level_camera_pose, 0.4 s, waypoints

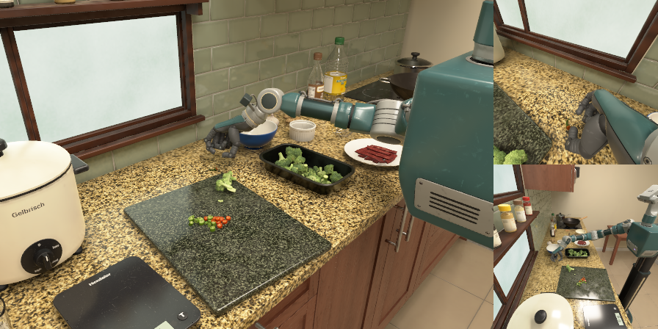R -78 502 1019, -29 88 -39, -83 -3 55, 14, tips 18 26 106, 17 67 107, 6 44 74, -10 41 66, -21 39 59. Camera 542, 0 46 89, 100 -1 0
R480626505471588461417497555014t500500500i500500500m500500500r500500500l500500500

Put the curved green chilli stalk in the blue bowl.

R481630506471587461417497556014t500500501
